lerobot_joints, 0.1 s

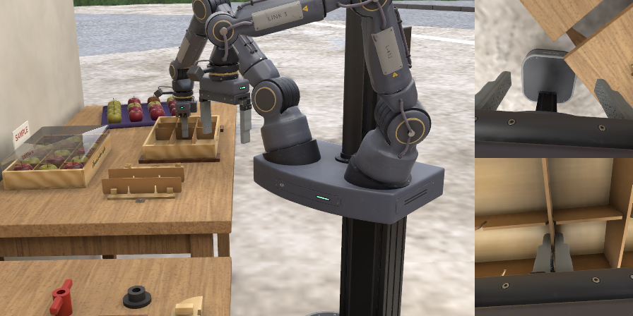R joints 78 23 -21 94 14 45 -58, 38 -646 29, 0 0 -100, -71 -70 0, 2. L joints -39 34 -4 80 -14 77 39, 446 -9 233, 0 0 -100, 0 -100 0, 110. Torso joints 521. Base. Camera 1301 898 578, -67 -68 -31, -71 71 -3
{"right_j1.pos": 77.6, "right_j2.pos": 22.6, "right_j3.pos": -20.7, "right_j4.pos": 93.8, "right_j5.pos": 13.8, "right_j6.pos": 45.4, "right_j7.pos": -58.1, "right_grip.pos": 2, "left_j1.pos": -38.6, "left_j2.pos": 34.3, "left_j3.pos": -4.4, "left_j4.pos": 80.5, "left_j5.pos": -14.2, "left_j6.pos": 77.4, "left_j7.pos": 39.3, "left_grip.pos": 100, "t1.pos": 521.2, "forward.pos": 0.0, "left.pos": 0.0, "turn_left.pos": 0.0}

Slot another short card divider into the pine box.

{"right_j1.pos": 77.7, "right_j2.pos": 22.7, "right_j3.pos": -20.7, "right_j4.pos": 93.6, "right_j5.pos": 13.8, "right_j6.pos": 45.6, "right_j7.pos": -58.1, "right_grip.pos": 21, "left_j1.pos": -38.6, "left_j2.pos": 34.3, "left_j3.pos": -4.4, "left_j4.pos": 80.5, "left_j5.pos": -14.2, "left_j6.pos": 77.4, "left_j7.pos": 39.3, "left_grip.pos": 100, "t1.pos": 521.2, "forward.pos": 0.0, "left.pos": 0.0, "turn_left.pos": 0.0}
